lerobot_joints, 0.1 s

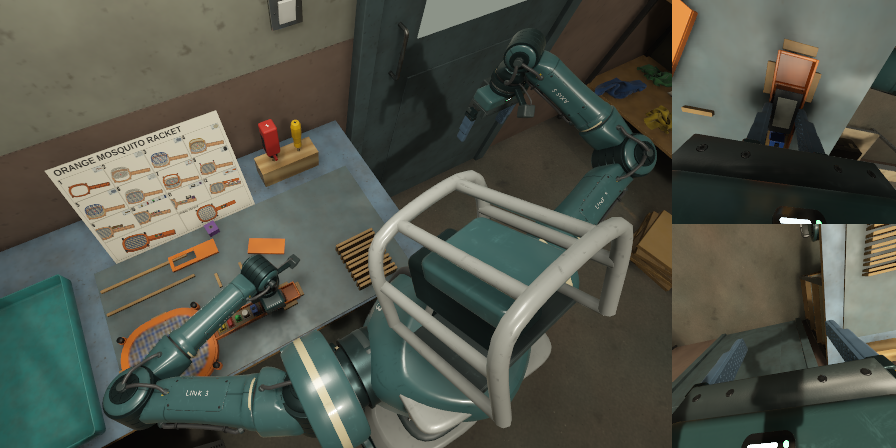R joints 126 74 -99 102 -74 113 -149, 382 -398 326, 0 0 -100, 0 100 0, 110. L joints 64 62 -84 131 -110 85 -21, 321 220 44, 0 0 -100, -100 0 0, 33. Torso joints 379. Base. Camera 28 225 989, 38 -25 -89, -48 -88 3
{"right_j1.pos": 125.6, "right_j2.pos": 74.2, "right_j3.pos": -98.6, "right_j4.pos": 102.5, "right_j5.pos": -74.4, "right_j6.pos": 112.8, "right_j7.pos": -149.3, "right_grip.pos": 100, "left_j1.pos": 63.8, "left_j2.pos": 62.0, "left_j3.pos": -83.9, "left_j4.pos": 131.0, "left_j5.pos": -110.5, "left_j6.pos": 84.9, "left_j7.pos": -21.0, "left_grip.pos": 30, "t1.pos": 379.4, "forward.pos": 0.0, "left.pos": 0.0, "turn_left.pos": 0.0}

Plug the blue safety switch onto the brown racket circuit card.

{"right_j1.pos": 125.5, "right_j2.pos": 74.3, "right_j3.pos": -98.7, "right_j4.pos": 102.7, "right_j5.pos": -74.5, "right_j6.pos": 112.7, "right_j7.pos": -149.3, "right_grip.pos": 100, "left_j1.pos": 65.1, "left_j2.pos": 62.0, "left_j3.pos": -86.0, "left_j4.pos": 130.7, "left_j5.pos": -110.6, "left_j6.pos": 83.8, "left_j7.pos": -20.8, "left_grip.pos": 44, "t1.pos": 380.4, "forward.pos": -0.1, "left.pos": 0.1, "turn_left.pos": 0.0}
